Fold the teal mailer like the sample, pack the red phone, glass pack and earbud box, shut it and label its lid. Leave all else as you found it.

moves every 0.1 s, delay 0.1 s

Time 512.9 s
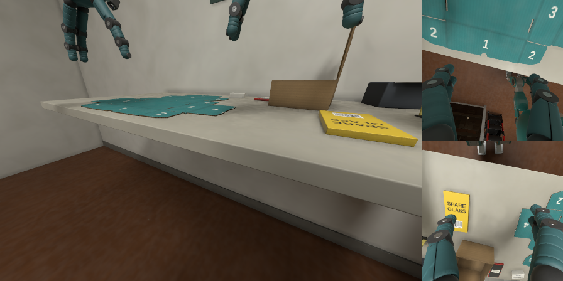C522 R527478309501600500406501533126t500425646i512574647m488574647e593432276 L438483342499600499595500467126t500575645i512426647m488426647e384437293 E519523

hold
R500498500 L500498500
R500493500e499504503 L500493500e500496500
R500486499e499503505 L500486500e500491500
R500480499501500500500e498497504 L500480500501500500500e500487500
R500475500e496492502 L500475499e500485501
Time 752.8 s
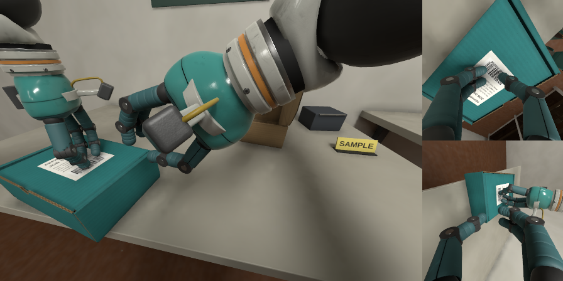C530 R479523290423557529446418520020t500481645i512518647m488518647e577437281 L440539306500600501542501409020t500519645i512482646m488482646e380474261 E500530

hold
hold
Lm500501500
hold
R501499501
Lm500500501
Lt500501500
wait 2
R500499500t500491500i500509500m500508500 L500498499t500510500i500489501m500490500
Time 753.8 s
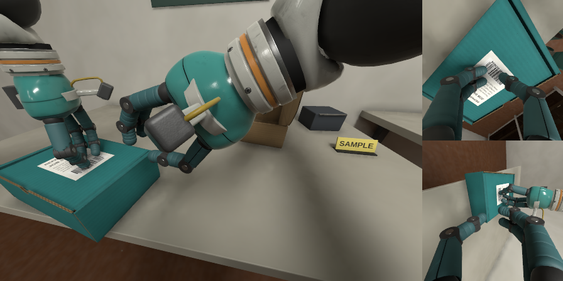C530 R480523290423557528446418520020t500481645i512518647m488518647e577437281 L440539306500600501542501409019t500519645i512483646m488483646e380474261 E500530

R500497500t500483500i500517500m500517500 L499490499t500521500i500478501m500478500
R500494500t500476500i500524500m500524500 L492478502501500498500t500525500i500470500m500472500
R500492500 L483471503502500495500t500517500i500481500m500481500
R500490499 L469472505504500491500t500508500i500492499m500491500
R500490499 L458477508505500488500
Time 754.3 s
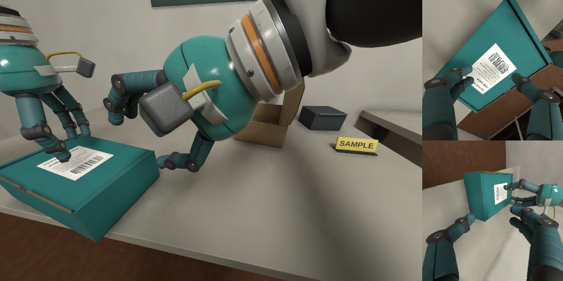C530 R480520290423557529446418520065t500458645i512540647m488540647e578435280 L435529306505600503542500409069t500543646i512456647m488457647e377469258 E500530

R499489500 L453478509506500487500
R499489500 L453477509506501487500
R500490500 L453477509506501486500
R501492501 L454479509506500487500
R500495500 L463483508506500490500
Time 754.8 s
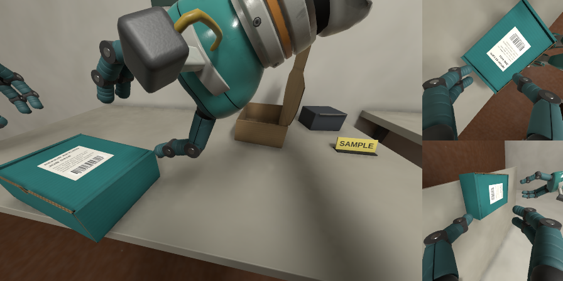C530 R480514290423557529446418520070t500456645i512543647m488543647e579429278 L410517312530595513542500409070t500544646i512457646m488457647e365459237 E500530

R500497500 L474488506504500492500
L486494503
hold
R500500500
hold
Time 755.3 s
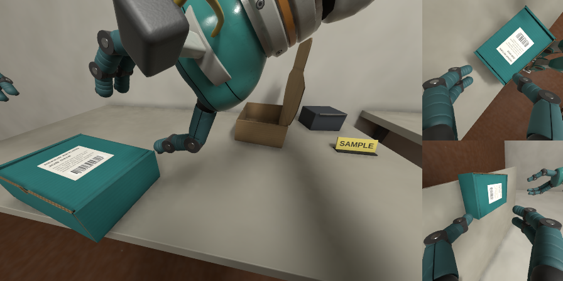C530 R480513290423557528446418520070t500456645i512543647m488543647e579428277 L401512314538591518542500409070t500544646i512457646m488457647e364457231 E500530

hold
hold
hold
R500501499
hold
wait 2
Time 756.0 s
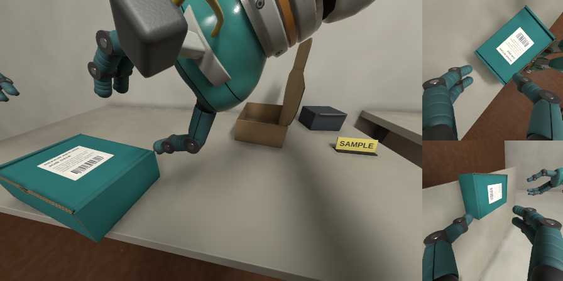C530 R480513290423557528446418520070t500456645i512543647m488543647e579428277 L401512314538591517542500409070t500544646i512457646m488457647e364457231 E500530

hold
hold
hold
hold
hold
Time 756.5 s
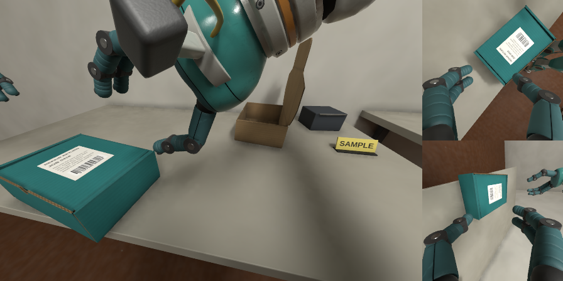C530 R480513290423557528446418520070t500456645i512543647m488543647e579428277 L401512314538591517542500409070t500544646i512457646m488457647e364457231 E500530

hold
hold
hold
hold
hold
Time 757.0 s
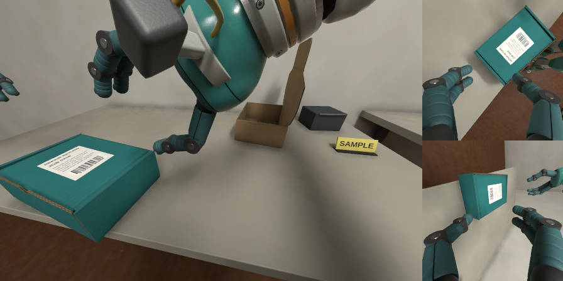C530 R480513290423557528446418520070t500456645i512543647m488543647e579428277 L401512314538591517542500409070t500544646i512457646m488457647e364457231 E500530

done
